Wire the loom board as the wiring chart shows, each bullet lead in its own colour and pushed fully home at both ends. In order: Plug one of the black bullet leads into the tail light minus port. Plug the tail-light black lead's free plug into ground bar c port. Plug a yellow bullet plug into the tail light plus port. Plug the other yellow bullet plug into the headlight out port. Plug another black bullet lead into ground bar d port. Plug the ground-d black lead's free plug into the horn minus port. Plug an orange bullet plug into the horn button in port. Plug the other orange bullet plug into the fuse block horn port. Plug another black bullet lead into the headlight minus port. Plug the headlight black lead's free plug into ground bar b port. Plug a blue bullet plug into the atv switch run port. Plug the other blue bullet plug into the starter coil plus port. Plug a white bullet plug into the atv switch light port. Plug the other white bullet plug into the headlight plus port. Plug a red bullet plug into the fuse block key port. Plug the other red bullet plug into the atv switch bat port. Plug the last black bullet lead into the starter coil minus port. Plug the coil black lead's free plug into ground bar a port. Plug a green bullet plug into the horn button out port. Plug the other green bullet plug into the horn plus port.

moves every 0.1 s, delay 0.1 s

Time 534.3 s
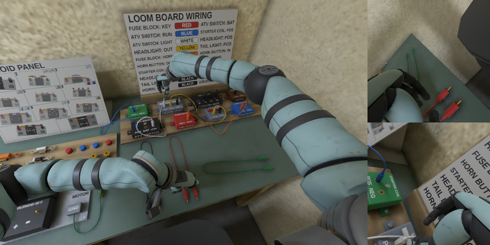C548 R483606390495600498429498570012t513522605i513557605m505537562e555551325 L509625289500600501404500471010t514477590i515444592m505464562e414585276 E484543

hold
hold
hold
hold
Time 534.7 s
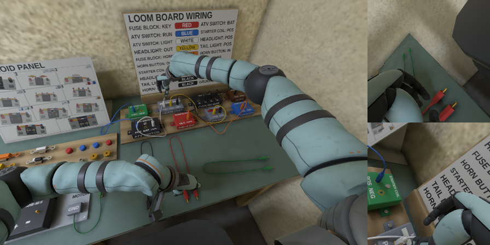C548 R483606391495600498429498570012t513522605i513557605m505537562e555551325 L510627288500600501404500471010t514477590i515444592m505464562e415586276 E484543

hold
L499499499
hold
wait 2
L500511497
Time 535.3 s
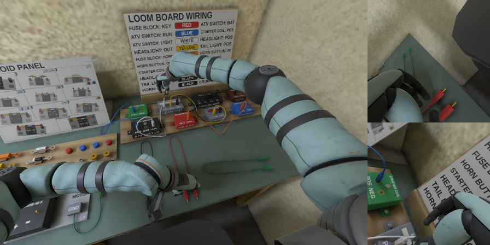C548 R483606391495600498429498570012t513522605i513557605m505537562e555551325 L510627288500600501404500471010t514477590i515444592m505464562e414586276 E484543

L500522494499500500500
L500521494
L500516496
L500511498
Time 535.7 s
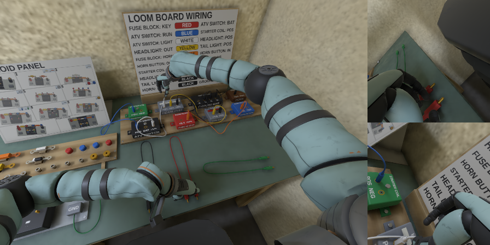C548 R483606390495600498429498570012t513522605i513557605m505537562e555551325 L510635287500600500404500471010t514477590i515444592m505464562e415591273 E484543

L500507499
L500503499
hold
hold
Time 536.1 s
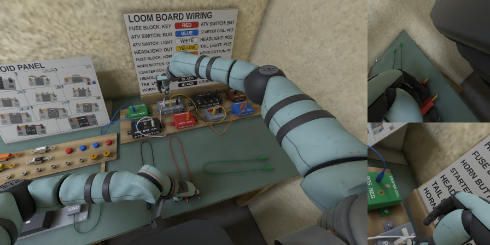C548 R483606391495600498429498570012t513522605i513557605m505537562e555551325 L510638287500600500404500471010t514477590i515444591m505464562e415593271 E484543

L500500498t500495500i500504500
hold
hold
L499499498i500504501
Li500504501
